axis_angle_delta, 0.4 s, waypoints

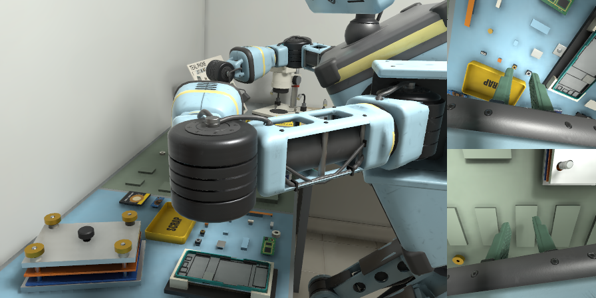R 521 -279 837, 0 0 -100, -29 96 0, 36. L 395 199 850, -1 0 -100, -29 96 0, 27. Base. Camera 198 853 1221, 24 -91 -35, -96 -27 3

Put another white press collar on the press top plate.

right position: 0.0 0.0 0.0; rotation: -0.46 -0.88 -0.09 0.1
left position: 0.0 0.0 0.0
base: -0.9 3.4 11.2
